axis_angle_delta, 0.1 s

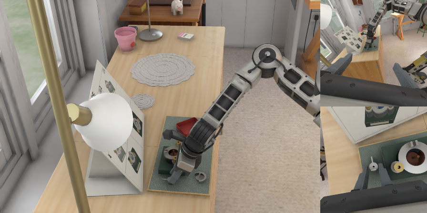R 539 -265 40, 44 -5 -89, -12 -99 0, 27. L 425 202 253, 5 -96 -27, -90 7 -44, 110. Base. Camera 487 714 1015, 7 -81 -58, -100 -4 -5

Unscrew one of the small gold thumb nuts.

right position: 0.0 0.0 0.2; rotation: 0.54 0.20 -0.82 1.2
base: 0.0 0.0 0.0
